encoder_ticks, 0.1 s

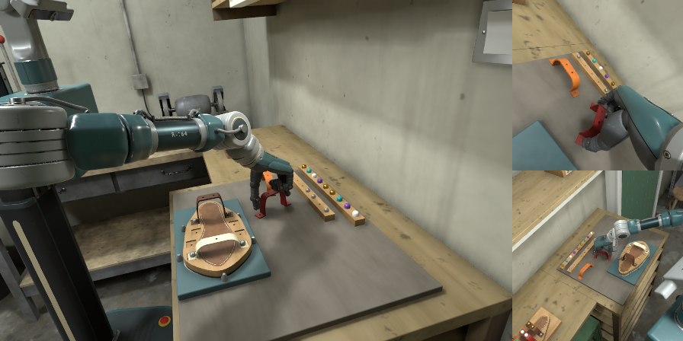R joints 108 51 -116 103 84 -41 23, 585 -133 47, 1 0 -100, 83 55 1, 53, tips 15 1 124, 15 93 127, 6 44 74, -10 40 66, -21 39 60. Torso joints 610. Base. Camera 559 -780 415, -1 91 -41, 100 -2 -8
3280,2632,732,3223,3001,1581,2308,53,15,1,124,15,93,127,6,44,74,-10,40,66,-21,39,60,610,0,0,2048

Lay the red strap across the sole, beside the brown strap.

3280,2633,732,3223,3001,1580,2308,50,15,6,124,15,92,125,6,44,75,-11,40,66,-21,39,60,610,0,0,2048
